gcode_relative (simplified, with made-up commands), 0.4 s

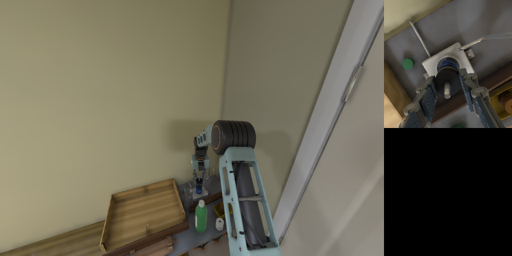R 614 -20 130, 7 -1 -100, -3 -100 0, 37. Base. Camera 11 121 741, 91 -14 -38, -15 -99 0

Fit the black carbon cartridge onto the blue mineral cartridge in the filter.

G91 G1 X-0.5 Y0.0 Z-22.1 A0.1 B0.6 C0.0 S28.9
